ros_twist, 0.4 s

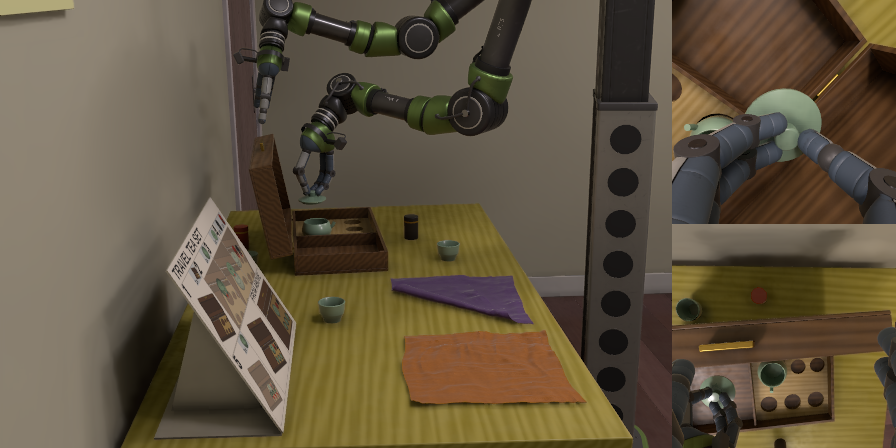R 708 65 337, 22 -3 -97, 32 -94 10, 126, tips 0 -75 146, 12 74 147, -12 74 147. L 567 139 165, 10 15 -98, 56 81 18, 9, tips 0 19 145, 12 -7 146, -12 -8 146. Base. Camera 39 1962 619, 24 -93 -27, -97 -24 -3

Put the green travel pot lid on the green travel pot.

right_twist: {linear: {x: 0.000, y: -0.001, z: 0.000}, angular: {x: 0.00, y: 0.00, z: 0.00}}
right_gripper: {position: 0.126}
right_thumb: {thumb_x: 0.000, thumb_y: 0.000, thumb_z: 0.000}
right_index: {index_x: 0.000, index_y: 0.000, index_z: 0.000}
right_middle: {middle_x: 0.000, middle_y: 0.000, middle_z: 0.000}
left_twist: {linear: {x: 0.038, y: -0.150, z: -0.118}, angular: {x: 0.00, y: 0.00, z: 0.00}}
left_gripper: {position: 0.000}
left_thumb: {thumb_x: 0.000, thumb_y: 0.000, thumb_z: 0.000}
left_index: {index_x: 0.000, index_y: 0.000, index_z: 0.000}
left_middle: {middle_x: 0.000, middle_y: 0.000, middle_z: 0.000}
cmd_vel: {linear: {x: 0.000, y: 0.000}, angular: {z: 0.000}}
